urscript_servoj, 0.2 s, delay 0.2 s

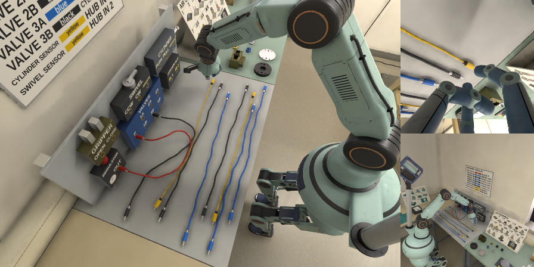R joints 18 31 90 -22 42 78, 513 -250 82, 6 -33 -94, 17 -93 34, 31, tips 0 28 103, 18 11 147, -18 11 147. Torso joints 216. Base. Camera 312 435 787, 17 -49 -86, -94 -34 1
servoj([0.3125, 0.5459, 1.5754, -0.3801, 0.7253, 1.3591])
rq_move(200)
set_thumb([0.000, 0.028, 0.103])
set_index([0.018, 0.011, 0.147])
set_middle([-0.018, 0.011, 0.147])
set_torso([0.216])
set_base([0.000, 0.000, 0.0000])

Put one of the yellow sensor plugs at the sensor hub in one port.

servoj([0.3605, 0.6025, 1.5360, -0.3675, 0.7339, 1.4231])
set_index([0.019, 0.011, 0.147])
